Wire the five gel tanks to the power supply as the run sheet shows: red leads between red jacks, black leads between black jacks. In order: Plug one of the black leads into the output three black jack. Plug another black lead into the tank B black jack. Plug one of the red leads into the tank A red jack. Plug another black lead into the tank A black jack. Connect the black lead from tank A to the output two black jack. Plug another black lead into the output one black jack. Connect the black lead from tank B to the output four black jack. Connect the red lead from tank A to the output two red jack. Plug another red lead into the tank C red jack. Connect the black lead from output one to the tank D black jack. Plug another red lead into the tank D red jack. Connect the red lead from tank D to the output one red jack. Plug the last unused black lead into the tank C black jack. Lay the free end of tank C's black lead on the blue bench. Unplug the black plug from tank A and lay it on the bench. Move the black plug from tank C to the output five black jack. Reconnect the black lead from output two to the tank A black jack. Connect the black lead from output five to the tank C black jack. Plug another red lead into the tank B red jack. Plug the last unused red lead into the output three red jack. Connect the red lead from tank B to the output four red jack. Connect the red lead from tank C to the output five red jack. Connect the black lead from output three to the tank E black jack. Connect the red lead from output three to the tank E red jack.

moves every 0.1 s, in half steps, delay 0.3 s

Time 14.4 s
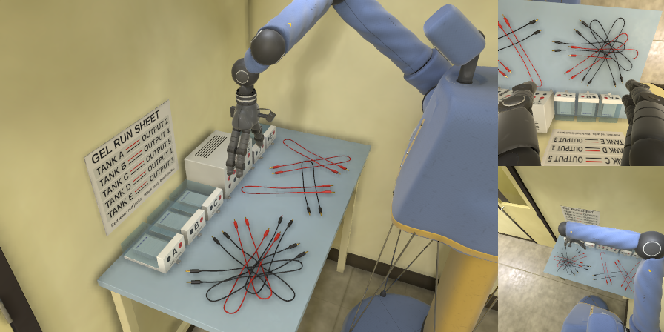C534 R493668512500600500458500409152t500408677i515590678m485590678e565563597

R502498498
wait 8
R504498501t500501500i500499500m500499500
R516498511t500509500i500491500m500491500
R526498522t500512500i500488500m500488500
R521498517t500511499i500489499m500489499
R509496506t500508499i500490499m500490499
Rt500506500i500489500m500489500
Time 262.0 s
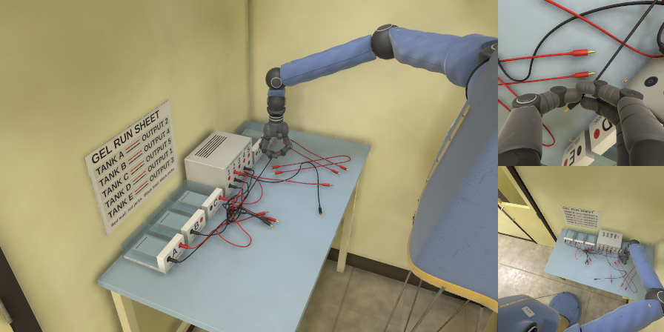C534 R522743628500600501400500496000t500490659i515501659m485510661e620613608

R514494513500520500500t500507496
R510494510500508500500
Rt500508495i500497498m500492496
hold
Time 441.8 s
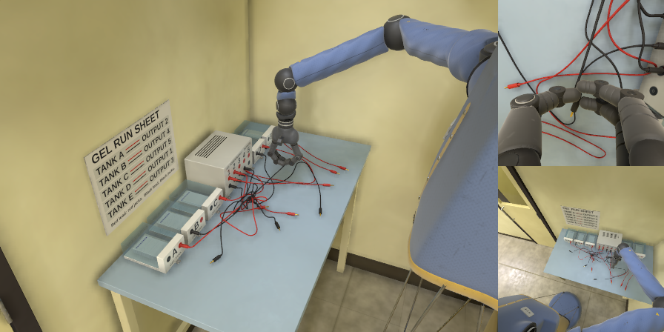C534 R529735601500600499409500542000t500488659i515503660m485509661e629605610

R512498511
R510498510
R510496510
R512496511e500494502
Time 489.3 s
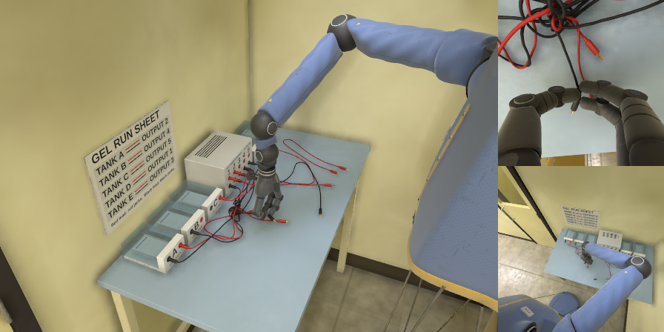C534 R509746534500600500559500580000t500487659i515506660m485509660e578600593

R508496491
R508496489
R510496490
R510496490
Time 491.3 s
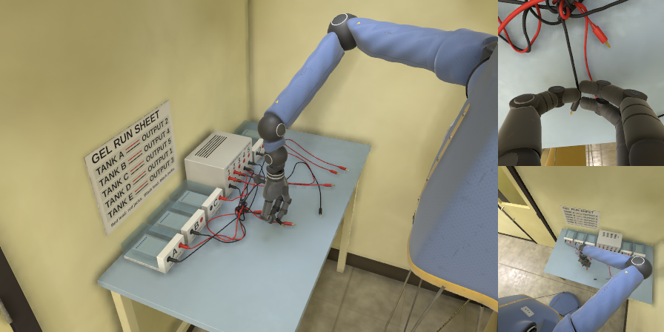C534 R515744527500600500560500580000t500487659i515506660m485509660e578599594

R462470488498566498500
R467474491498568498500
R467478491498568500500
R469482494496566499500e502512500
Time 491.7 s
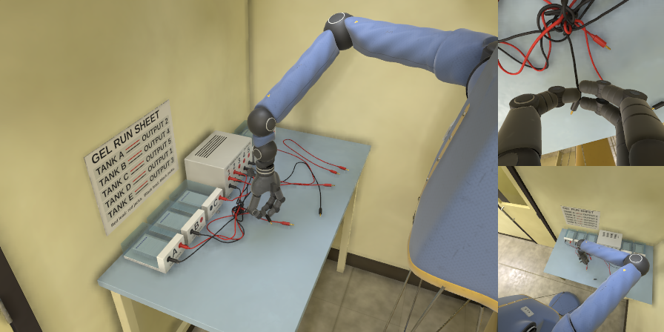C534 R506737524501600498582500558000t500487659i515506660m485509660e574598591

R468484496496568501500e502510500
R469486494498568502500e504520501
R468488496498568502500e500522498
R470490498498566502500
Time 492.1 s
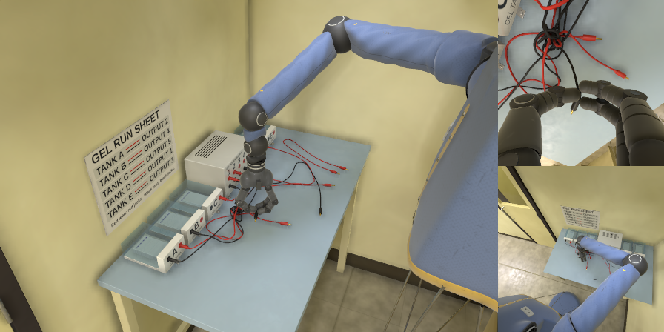C534 R499733524500600495600500509000t500487659i515506660m485509660e573600591

R470490498498566502500
R469494500497568504500
R469496500497568504500
R471496504499568504500
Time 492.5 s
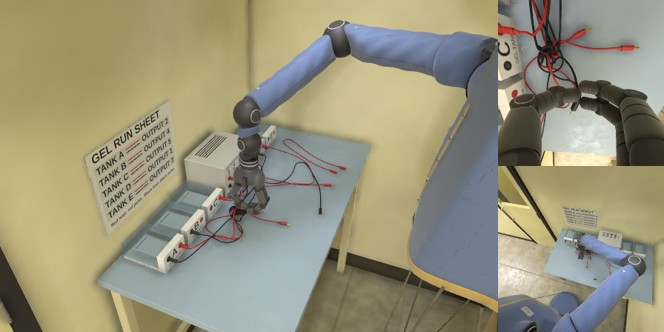C534 R492731523496600494591501458000t500487659i515506660m485509660e573604590

R470498506499568504500e493518493
R467500510499568504500
R466500516499568504500
R469506522501566504500
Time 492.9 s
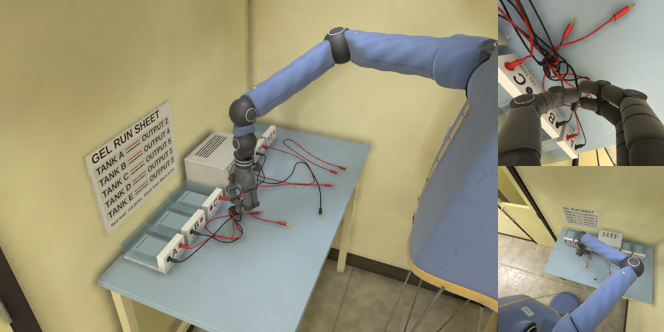C534 R485731524491600495556501417000t500487659i515506660m485509660e574609590

R470518527501564504500
R473530531501556504500
R482546527502534502500e494532489
R490556520e494530489
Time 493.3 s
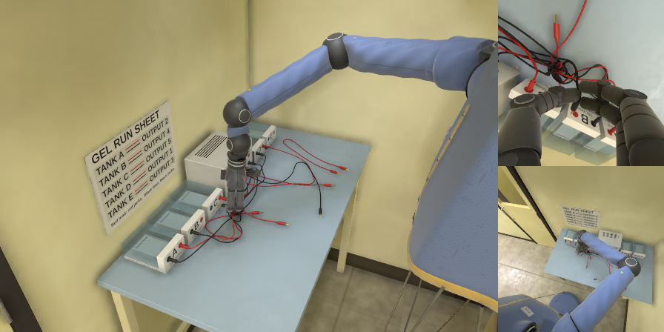C534 R477732529487599500508501400000t500487659i515506660m485509660e572613588

R491546513e496526491
R491530506e494520491
R492512500
R498502500
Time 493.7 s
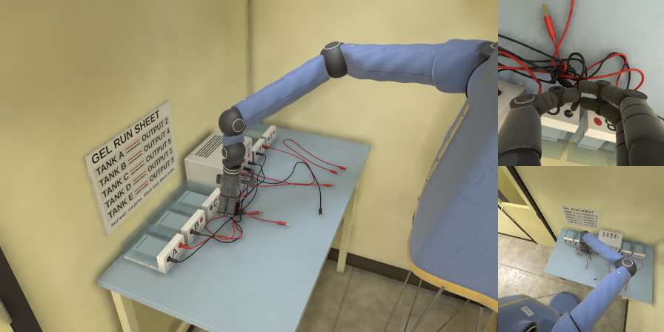C534 R473743535487599503486502401000t500487659i515506660m485509660e571620586

R502498498
hold
hold
hold
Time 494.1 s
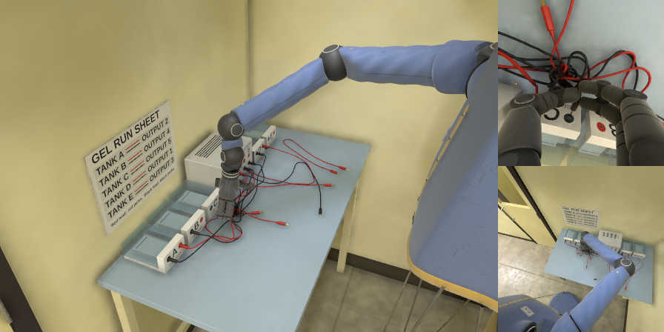C534 R471746536487599503487502401000t500487659i515506660m485509660e570622585

R498496500
R493494503
R491494504502498500500
R493496503
R493496503
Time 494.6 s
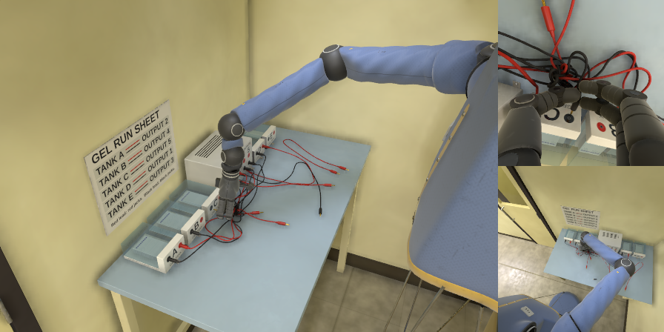C534 R471746536487599504487502401000t500488659i515506660m485509660e570622585

R491496502
R491496502
R492498500
R492496500500504502500
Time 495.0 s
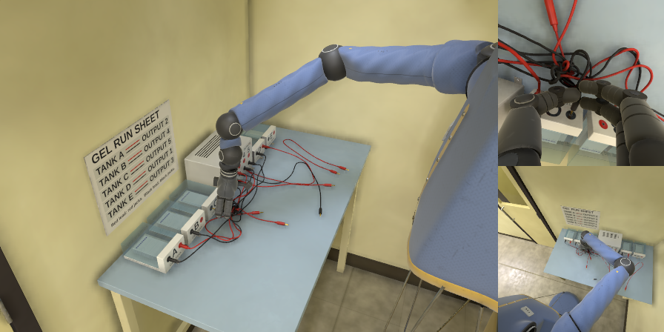C534 R469746537486599504487502401000t500487659i515506660m485509660e569622584

R489496502498510502500
R487498502498514500500
R489498502500514500500
R487496502500510502500
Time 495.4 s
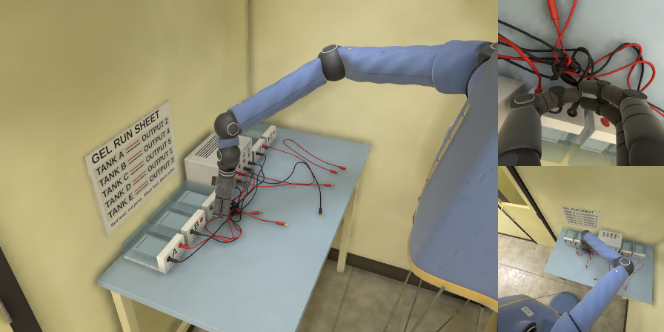C534 R468746538486599504486502401000t500488659i515506660m485509661e569622584

R485496503
R485496505
R483496505
R489496502
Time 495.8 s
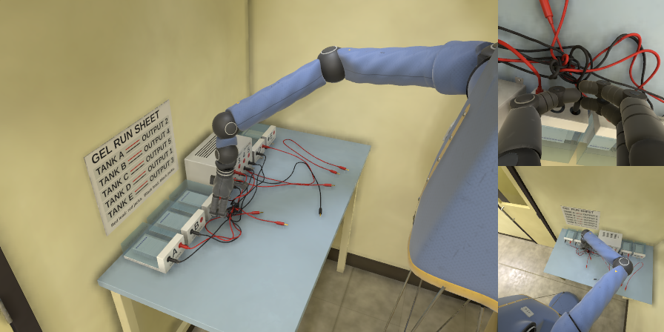C534 R466746539486599504477501403000t500488659i515506660m485510661e568623583

R494496501
R498496498
R503496496
hold
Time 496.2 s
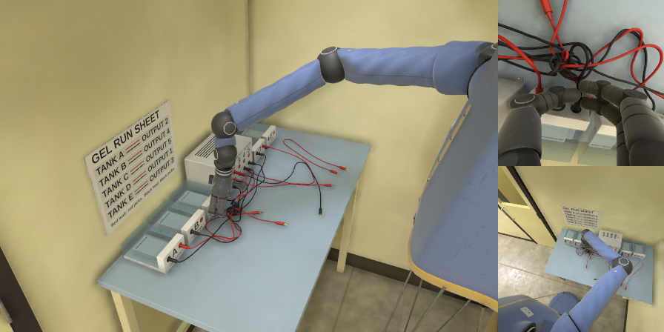C534 R465746539486599504477501403000t500488659i515506660m485510661e568623582

hold
Rt500505497i500497498m500494497
Rt500500498i500503499m500499498
Rt500494500i500510500m500506499
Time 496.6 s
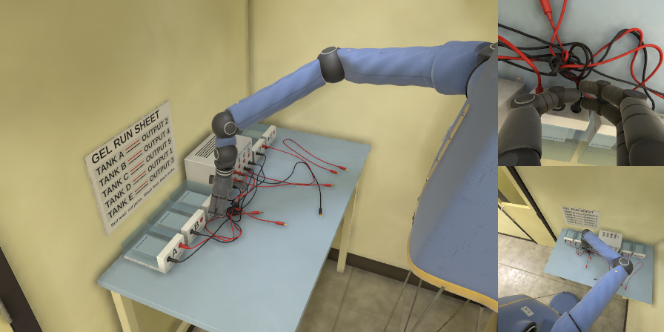C534 R465746539486599504477501403000t500488659i515506660m485510661e568623583

Rt500492501i500513501m500509499
Rt500493500i500512501
Rt500496500i500506501
Ri500502500
hold
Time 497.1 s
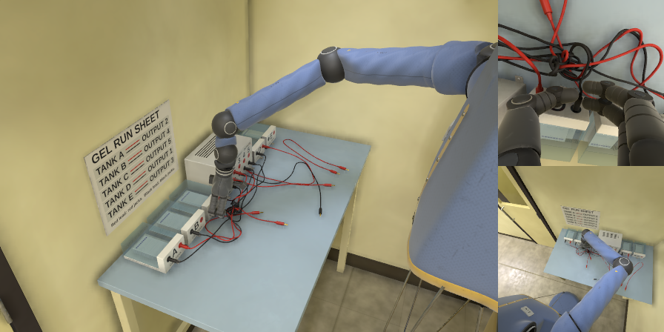C534 R465746539486599504477501403009t500483659i515514659m485515660e568623583

R503486495
R507464495
R513446497500488500500
R521438496500458498500
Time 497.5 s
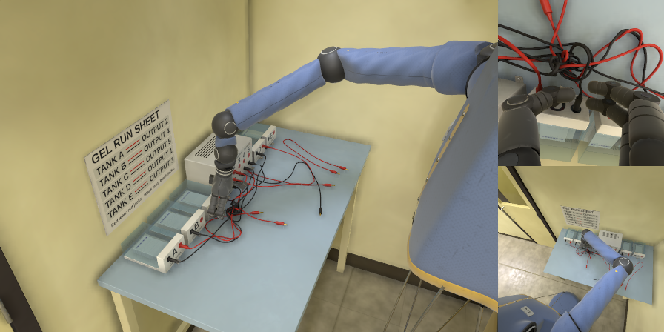C534 R466746539486599504477501403018t500479659i515519660m485519660e568623583

R529442496501434496500
R532452494499426494500e514452519
R534466495499424494500e509456514
R536480493501422496500
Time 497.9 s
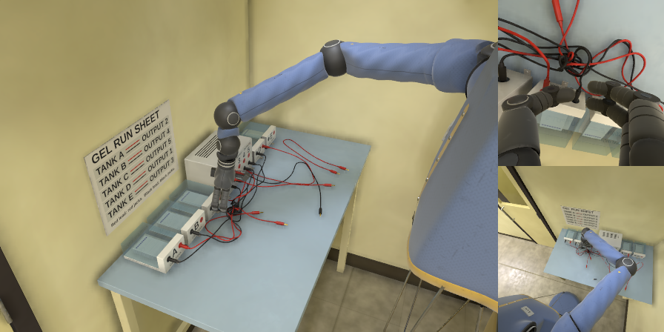C534 R468736539486599502491501400018t500479659i515519660m485519660e571617587

R538492492501424496500
R538500495503426496500
R536506493503424496500
R536510493503424496500e494480499
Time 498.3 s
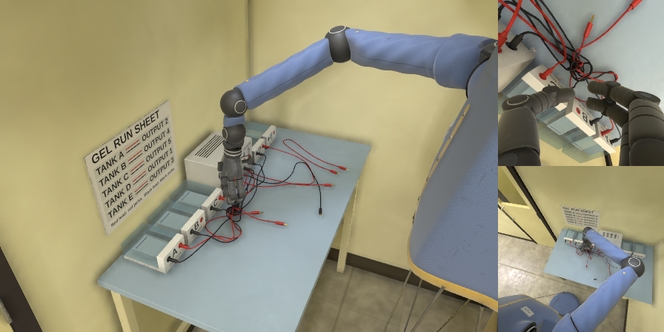C534 R476728537490599495548501412018t500479659i515519660m485519660e575608591

R534510493503424496500e494476499
R534508493502424498500
R534508493504424499500
R534510493504424499500
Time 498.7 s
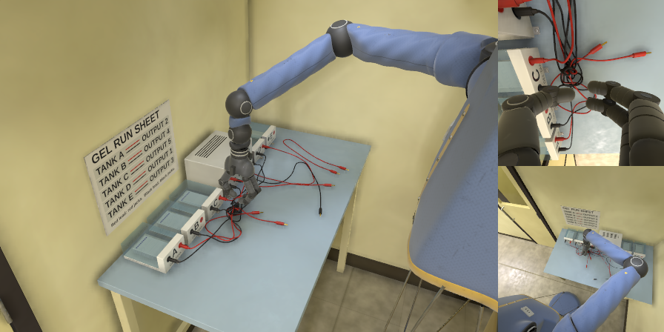C534 R484730537495600493589501454018t500479659i515519660m485519660e576603592

R535510491504424501500
R536510493504424501500e498480500
R538512494504424501500e498480500
R538512492502424500500e498484500
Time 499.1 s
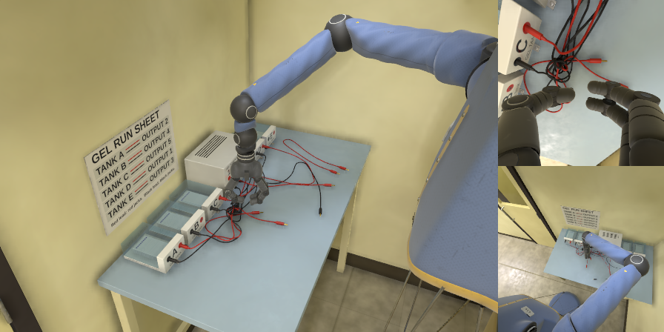C534 R492733536500600495599500511018t500479659i515519660m485519660e574599591

R545512491502424500500e505486503
R547514491504424503500
R553518490502432502500
R560524488500448502500
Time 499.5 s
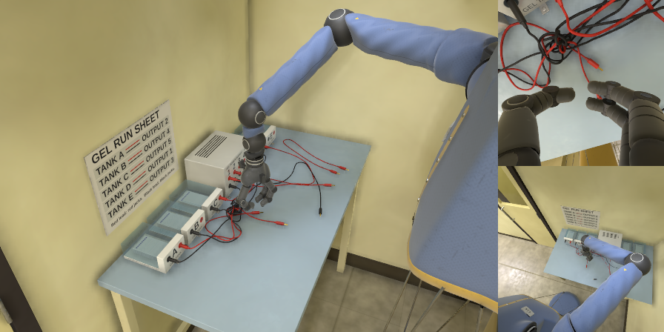C534 R500736535501600498576500565018t500479659i515519660m485519660e574594591

R551528492502468502500
R526532495502486502500
R507528495500496500500e509536504
R501514496e509528504
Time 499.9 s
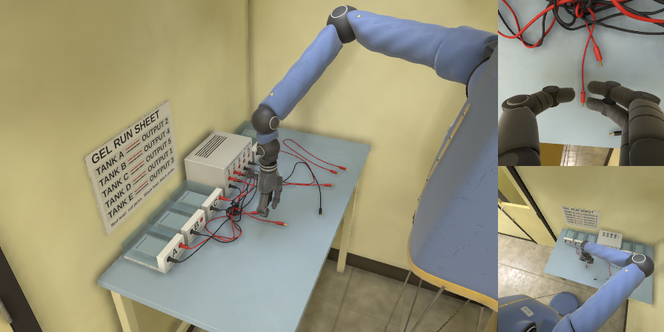C534 R512741533500600500534500594018t500479659i515519660m485519660e578593594

Re502506500
hold
hold
hold
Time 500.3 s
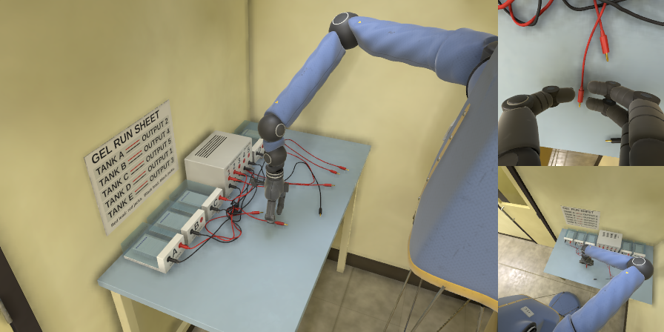C534 R515747532500600500528500596018t500479659i515519660m485519660e579598594

hold
R503518496
R505536497
R505538497
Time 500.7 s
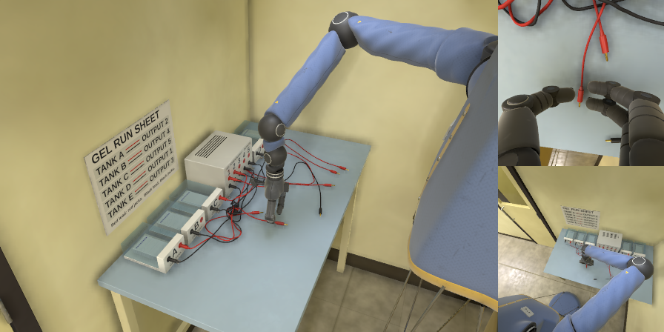C534 R515747532500600500528500596018t500479659i515519660m485519660e579598594

R503528496500500500500
R501514496
hold
hold
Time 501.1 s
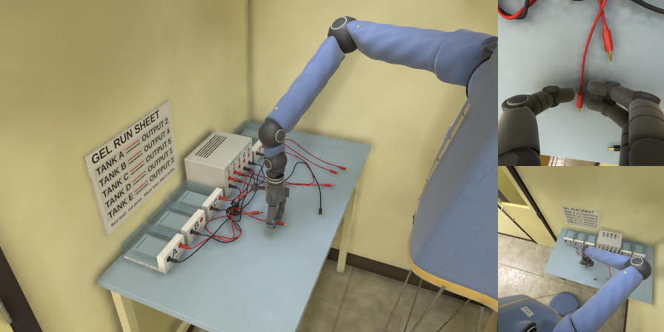C534 R516753532500600500528500596018t500479659i515519660m485519660e578602593

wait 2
Rt500506500i500495500m500495500
hold
Rt500505500i500495500m500495500
Rt500503500i500495500m500495500
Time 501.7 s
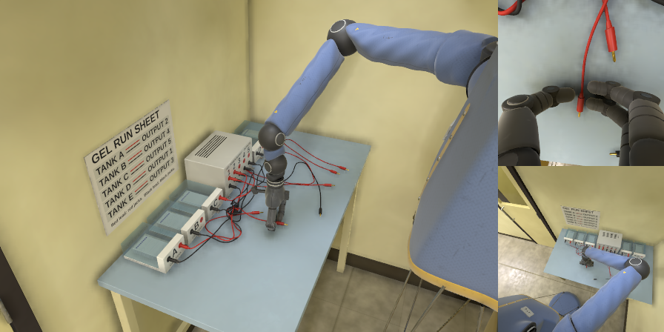C534 R516755532500600500528500596018t500479659i515519660m485519660e578604593

Rt500503500i500495500m500495500
Rt500503500i500495500m500495500
Rt500499500i500495500m500501500
Ri500495500
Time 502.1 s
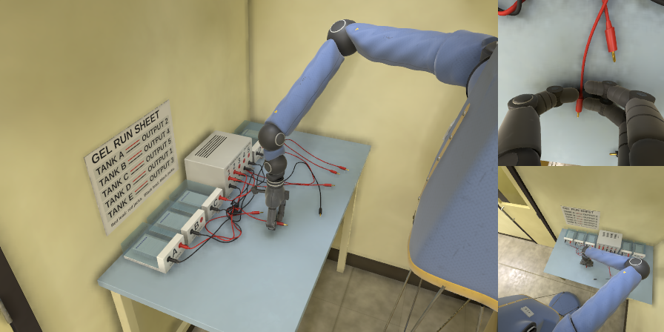C534 R516755532500600500528500596006t500485659i515514660m485514660e578604593

Ri500495499
Ri500494500
Rt500503499i500499499m500498499
Rt500504498i500500499m500497499
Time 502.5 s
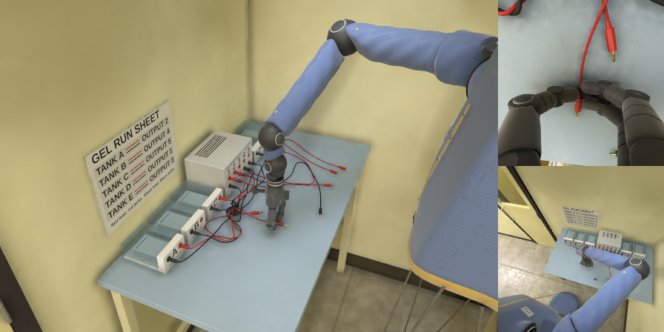C534 R516755532500600500528500596003t500485659i515508660m485513660e578603593

R500490498i500500498
R500476498i500499499m500497499
R500462498
R503456496
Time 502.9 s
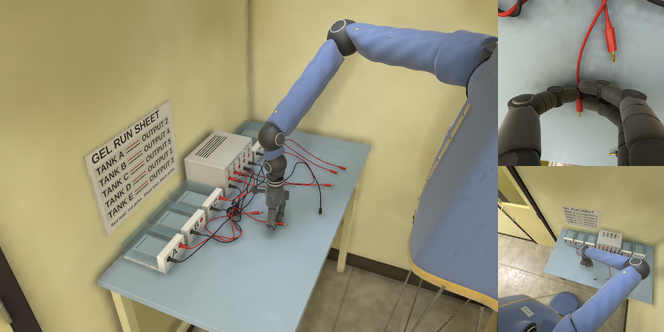C534 R516755532500600500528500596001t500486659i515506660m485513660e578604593

R500464498t500503499
R500482498
Ri500498499m500497499
Rt500503498
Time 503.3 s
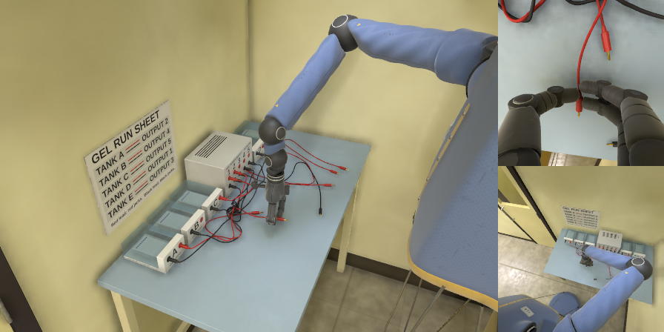C534 R516749532500600500528500596001t500486658i515506660m485512660e579599594

hold
hold
Rt500504498
hold
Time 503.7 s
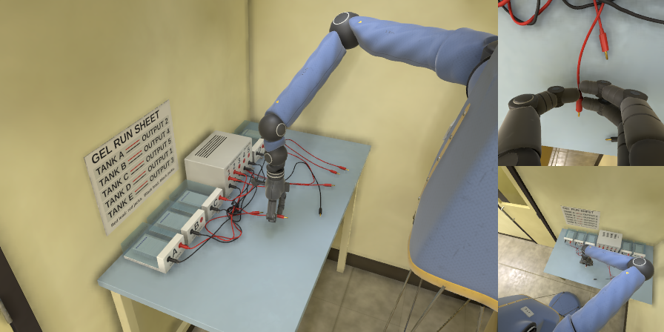C534 R516747532500600500528500596000t500486659i515506660m485512660e580598594

R499494496500502500500m500496499
R490482488500512500500i500497499
R480466479500524500500m500496498
R473460474500540500500t500505498m500496498
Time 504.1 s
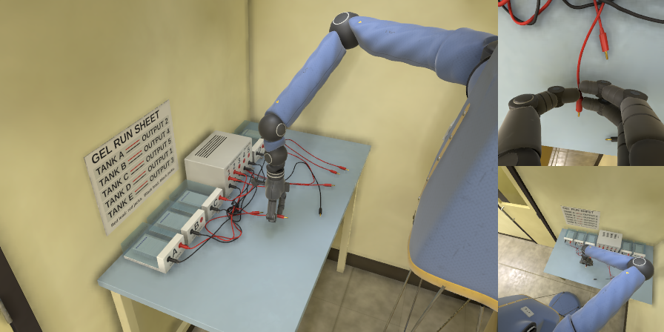C534 R516747532500600500528500596000t500487659i515506660m485512660e580598594

R471462474500552498500t500505497i500496498m500495498
R468468475500558498500t500506497e478498487
R468474479502558500500
R467480481502558500500
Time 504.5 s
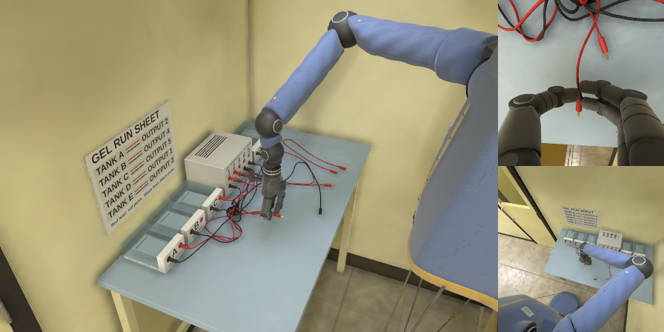C534 R512741529500600499545501589000t500487659i515506660m485512660e578597593

R467484481500558500500i500496498m500494498
R463490480500556500500
R460492477500556500500m500494497
R455492479500558500500
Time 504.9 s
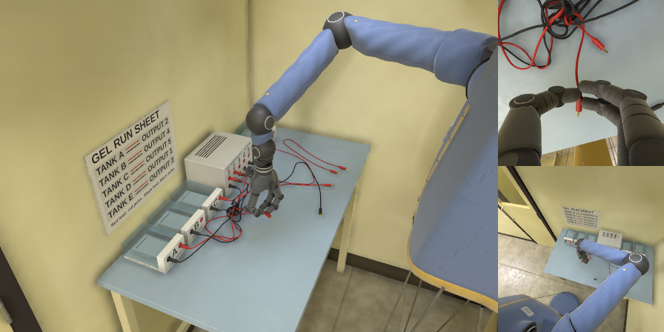C534 R505735525500600500580500560000t500487659i515505660m485512660e573597591

R453490478502554500500e470512477
R459492479502538500500e466506475
R467494481502520500500
R482496488500508500500
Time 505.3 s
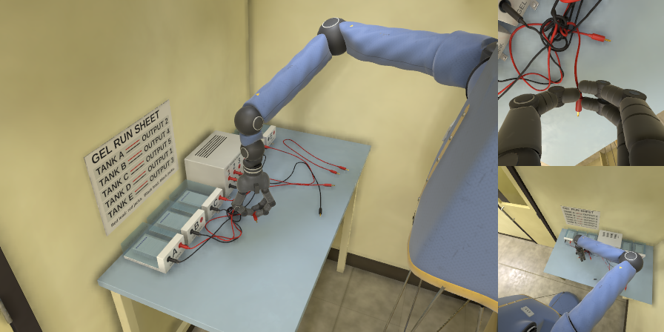C534 R495734521500600499598500520000t500487659i515505660m485511660e568601587

hold
hold
hold
R499498496500504502500t500509495i500494497m500493497
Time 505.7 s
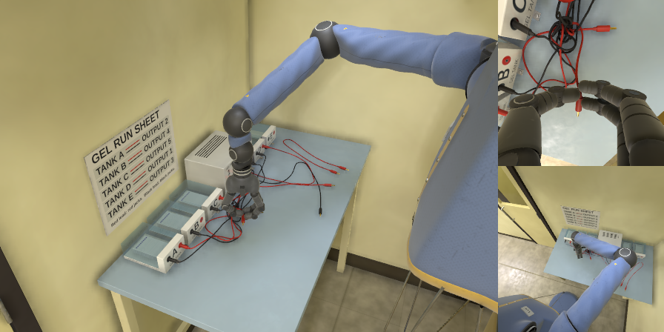C534 R488733517500600500600500500000t500487659i515505660m485511660e562602582

R493498493500510500500i500494496m500492496
R491498492502512500500i500494496
R491498492502512500500
R491500492500514500500
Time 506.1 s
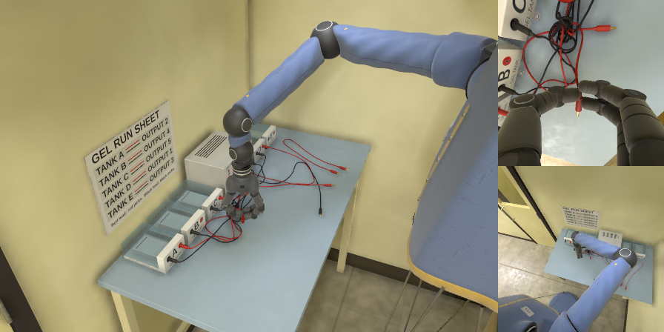C534 R488733517500600499600500499000t500487659i515505660m485511660e562602583

R491500492500514500500
R491500492500514500500
R491498492500514500500
R491498492500514500500
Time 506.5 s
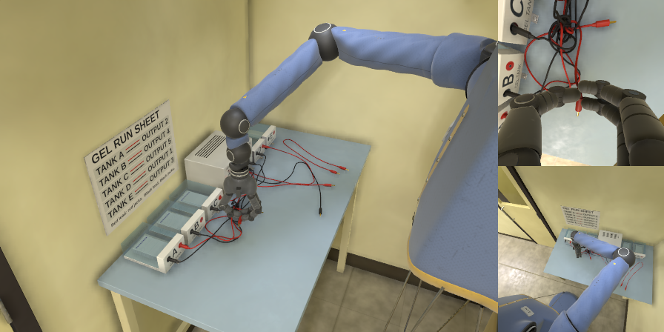C534 R486733516500600500599500489000t500488659i515504660m485511660e561604581

R491498492500514500500
R491500492502514500500
R491500492502514500500
R491500492500514500500
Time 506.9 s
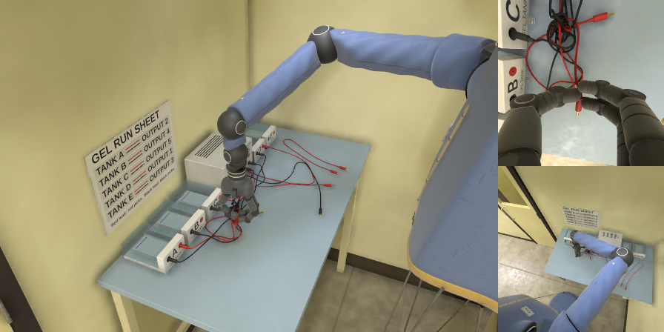C534 R484734515500600499598500478000t500488659i515504660m485511660e559605580

R491500492500514500500
R491498492500514500500
R491498492500512500500
R491498492502514500500
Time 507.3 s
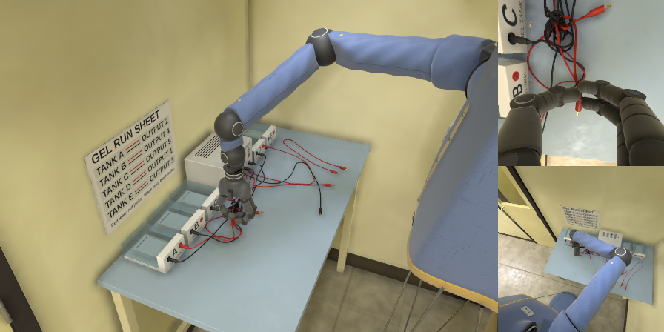C534 R481734514500600500595500467000t500488659i515504660m485511660e558607579

R491500492502514500500
R492500490500514500500
R492498490500514500500
R491498492500512500500
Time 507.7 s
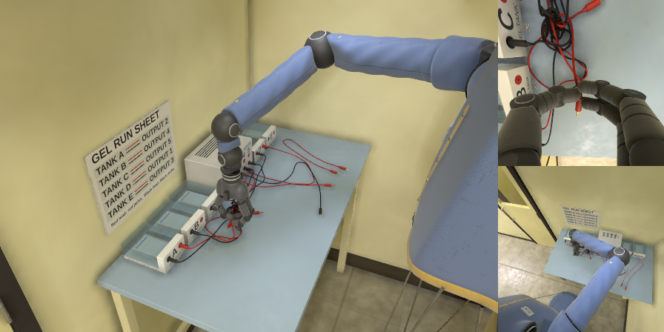C534 R479735513500600500590500457000t500488659i515504659m485511660e556608577

R491500492500512500500
R491500492500512500500
R491500492502508502500
R491498492
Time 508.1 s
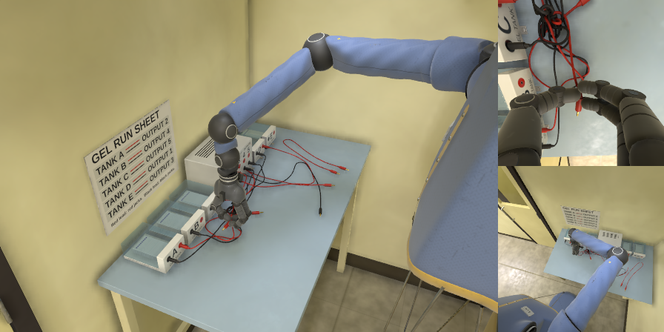C534 R477735512500600500586500448000t500488659i515504659m485511660e555610576

R491498492500500500500
R491498492
R492500490
R490500490
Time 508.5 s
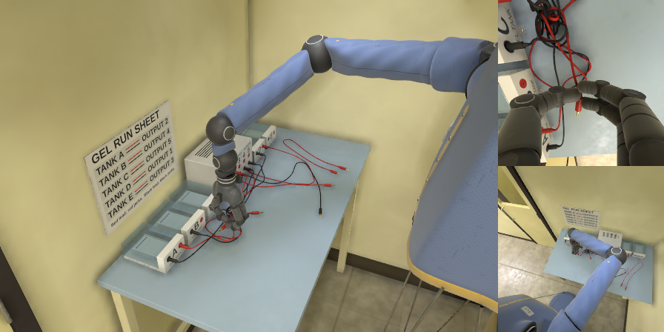C534 R475736510500600500582500443000t500488659i515504659m485511660e554611574

R489498492
R491498492
R495498493
hold
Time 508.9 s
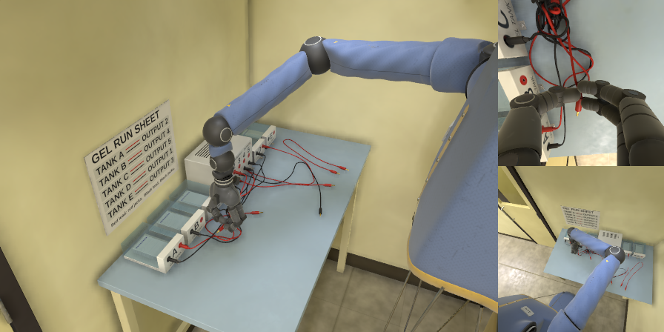C534 R473736509500600500582500443000t500488659i515504659m485511660e552612572

hold
R496498509500512500500
R493498523500526502500e509504508
R493500523500538502500
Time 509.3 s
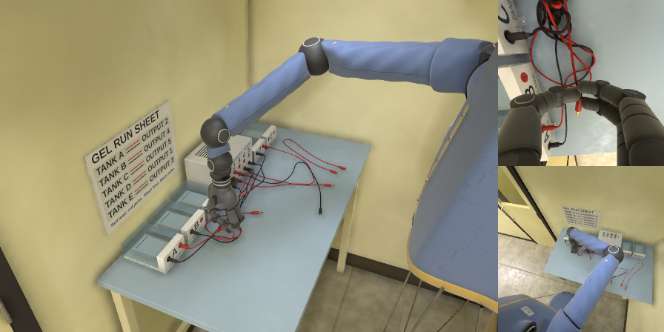C534 R472737509500600500582500443000t500488659i515504659m485511660e551612571

R494502519500548502500
R495504513500552502500
R496504511500552502500
R494504509499552504500
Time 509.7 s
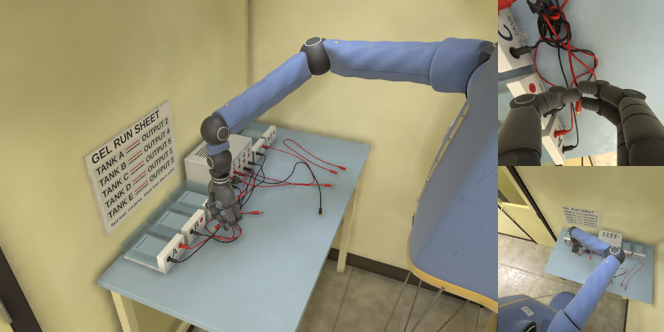C534 R470737513499600499571500429000t500488659i515504659m485511660e553613573

R494506507499552504500
R493506507499552504500
R493506507500550502500e503520496
R493508505502550502500e499518494
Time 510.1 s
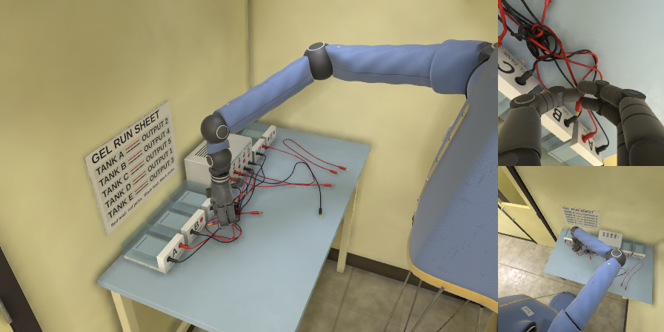C534 R469738516497600499537500407000t500488659i515504659m485511660e556618575

R491512502501552504500e499518494
R491514502501552504500e491502492
R489512506502548502500e489494492
R487516505502532502500e488506487
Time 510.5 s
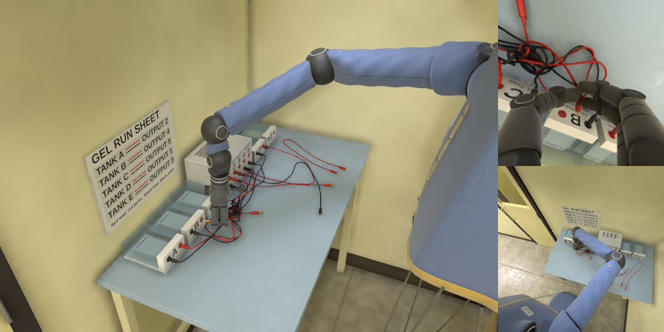C534 R467740518495600500498500400000t500488659i515503659m485511660e557622575

R489518506
R493510503500502500500
hold
hold
